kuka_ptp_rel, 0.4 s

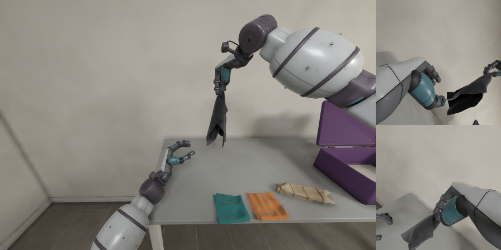R joints 124 40 -62 91 66 -81 34, 865 -148 1278, 17 5 -98, 95 24 18, 0, tips 21 54 151, 30 66 154, 6 64 153. L joints 51 19 -27 98 146 -5 -28, 821 -5 999, 30 -92 27, -91 -36 -22, 44, tips 21 -26 153, 30 -90 155, 6 -90 155. Torso joints 406. Base. Head 0 24. Camera 238 0 1392, 91 0 -41, 0 -100 0

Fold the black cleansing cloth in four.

R: PTP_REL {A1 1.03, A2 -0.69, A3 0.44, A4 -1.16, A5 0.47, A6 -0.94, A7 -0.60}
L: PTP_REL {A1 1.27, A2 1.52, A3 -1.34, A4 1.57, A5 0.22, A6 2.27, A7 1.53}
L: GRIP(43.8)
